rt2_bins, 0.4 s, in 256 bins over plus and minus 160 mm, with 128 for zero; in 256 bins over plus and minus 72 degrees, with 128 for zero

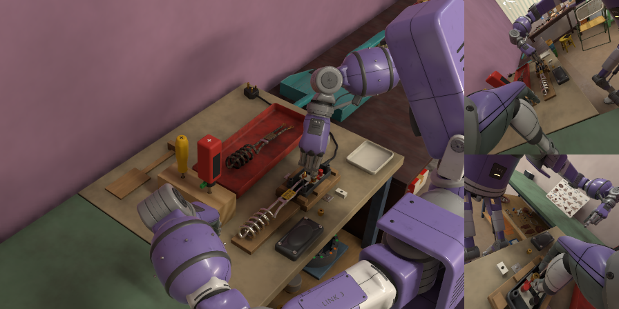R 457 -92 920, -1 0 -100, -42 91 1, 10, tips 15 29 124, 15 64 125, 6 43 75, -10 40 66. L 435 324 984, 1 0 -100, -23 97 0, 66, tips 15 8 124, 16 -102 125, 6 -43 74, -10 -40 66. Base. Camera -154 909 1926, 51 -57 -64, -74 -68 2

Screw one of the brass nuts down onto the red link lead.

0 128 128 119 128 128 128 228 128 128 128 128 128 128 128 128 128 128 128 128 128 128 128 128 128 128 80 128 128 128 128 128 128 128 128 128 128 128 128 128 128 128
